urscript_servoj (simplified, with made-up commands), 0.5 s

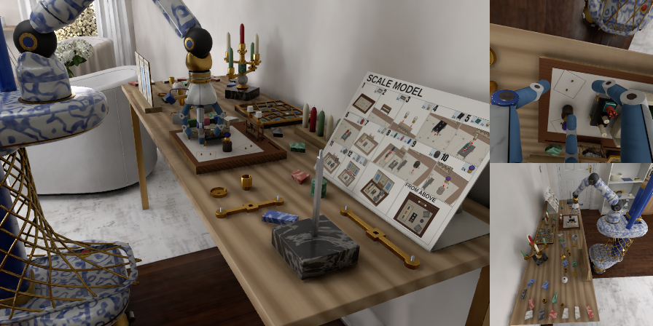R joints 18 45 -26 97 27 45 -126, 455 -297 851, 0 0 -100, 35 94 0, 73, tips 0 -46 146, 38 22 146, -38 22 146. Torso joints 537. Base. Camera 147 -1327 1231, 36 84 -40, 92 -39 0
servoj([0.3125, 0.7908, -0.4601, 1.6847, 0.4658, 0.7772, -2.2077])
rq_move(124)
set_thumb([0.000, -0.046, 0.146])
set_index([0.038, 0.022, 0.146])
set_middle([-0.038, 0.022, 0.146])
set_torso([0.537])
set_base([0.000, 0.000, 0.0000])

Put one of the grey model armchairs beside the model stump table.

servoj([0.0328, 0.5917, -0.5217, 1.8831, 0.4043, 0.7746, -2.0241])
rq_move(119)
set_index([0.040, 0.023, 0.146])
set_middle([-0.039, 0.023, 0.146])
